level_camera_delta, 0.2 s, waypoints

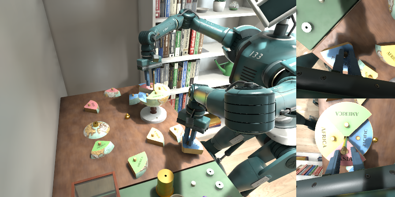R 13 438 841, 9 99 -14, -83 -1 -56, 26. L 155 552 556, -10 99 -13, -79 0 62, 11. Base. Camera 616, 0 53 85, 100 1 0

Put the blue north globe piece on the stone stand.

R495488521500503501500 L493453508500523500489 B500500500
